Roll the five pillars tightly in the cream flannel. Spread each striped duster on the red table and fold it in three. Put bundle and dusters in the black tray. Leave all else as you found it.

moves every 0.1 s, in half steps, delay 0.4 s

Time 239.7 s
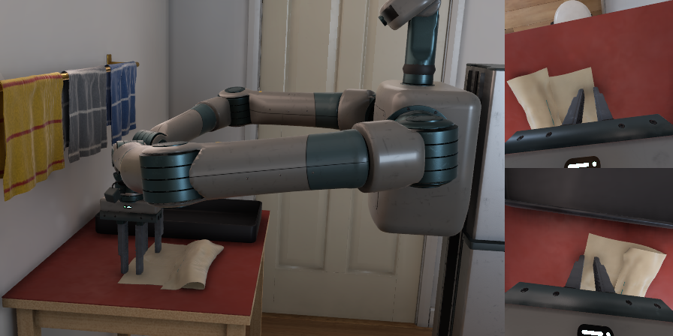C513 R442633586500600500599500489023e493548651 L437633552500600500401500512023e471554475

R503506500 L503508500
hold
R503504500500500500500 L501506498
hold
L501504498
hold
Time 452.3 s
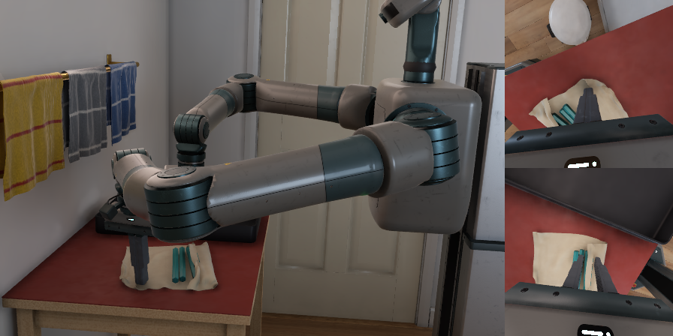C513 R467622583500600500599500512028e498539661 L444633539504599513405500530000e477560453

L473498469
L473498469
L473498469
L478494473500498500500
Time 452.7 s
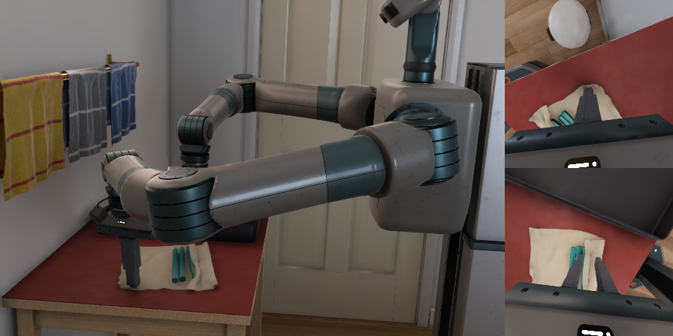C513 R469622582500600500599500512031e498539660 L440633534504599513405500530000e478560451

L486486476500494500500
L495474484500490500500
L503466490500488500500
L505466494500488500500
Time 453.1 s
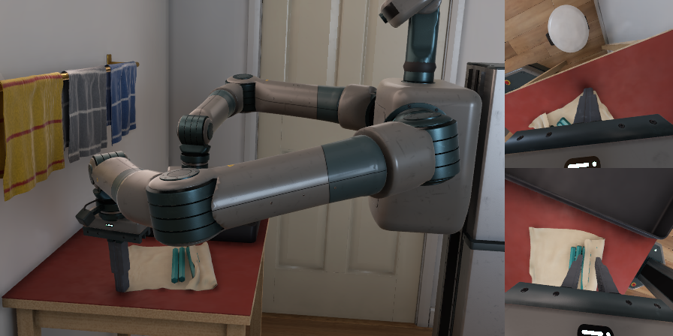C513 R469622581500600500599500512031e498539660 L435633529504599513405500530000e479560448

L507472498499490502500
L516482502497490500500
L531488506497490500500
L550492511494488501500e501492496
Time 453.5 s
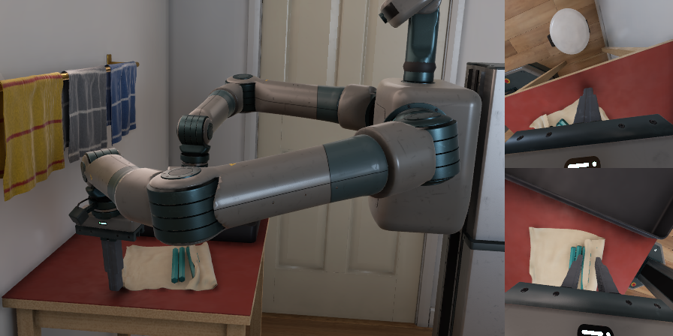C513 R469622581500600500599500512031e498539660 L434629526504599514403500525000e480558446

L564492512493484499500e501490496
L573492516493482499500
L576492516493482499500
R502500501 L576492516493482499500
